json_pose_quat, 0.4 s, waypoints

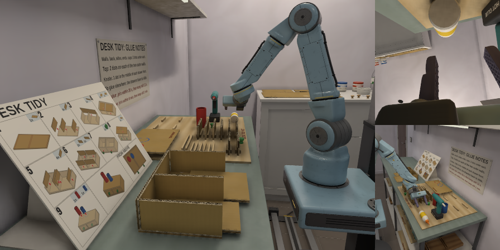R 372 -287 947, 6 -80 -59, 100 5 3, 54. Base. Camera 381 976 1205, 18 -95 -26, -98 -18 -3
{"arm": {"position": [0.372, -0.287, 0.947], "rotation": [0.335, 0.619, 0.642, -0.303], "gripper": 0.054}, "base": [0.000, 0.000, 0.000]}

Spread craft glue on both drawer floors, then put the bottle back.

{"arm": {"position": [0.365, -0.326, 0.935], "rotation": [0.342, 0.610, 0.634, -0.329]}}
